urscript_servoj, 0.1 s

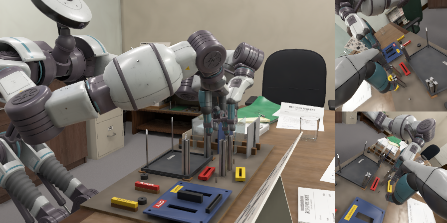R joints 114 38 -59 80 105 -87 -49, 826 -150 948, 0 0 -100, 1 100 0, 17, tips 21 32 153, 23 84 155, 9 54 93. L joints 109 26 -56 78 95 -85 -43, 828 11 906, 0 -1 -100, 2 100 -1, 17, tips 21 -32 153, 23 -84 155, 9 -54 93. Torso joints 280. Base. Camera 1177 -1154 1223, -43 88 -21, 90 44 -1
servoj([1.9936, 0.6683, -1.0382, 1.3882, 1.8265, -1.5117, -0.8506]) # right
rq_move(219) # right
set_thumb([0.021, 0.032, 0.153]) # right
set_index([0.023, 0.084, 0.155]) # right
set_middle([0.009, 0.054, 0.093]) # right
servoj([1.9044, 0.4464, -0.9744, 1.3691, 1.6506, -1.4814, -0.7555]) # left
rq_move(219) # left
set_thumb([0.021, -0.032, 0.153]) # left
set_index([0.023, -0.084, 0.155]) # left
set_middle([0.009, -0.054, 0.093]) # left
set_torso([0.280])
set_base([0.000, 0.000, 0.0000])

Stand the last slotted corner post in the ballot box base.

set_index([0.023, 0.084, 0.154]) # right
servoj([1.8898, 0.4461, -0.9760, 1.3681, 1.6459, -1.4757, -0.7719]) # left
set_index([0.023, -0.083, 0.155]) # left
set_middle([0.009, -0.054, 0.092]) # left
set_base([0.000, 0.000, 0.0001])
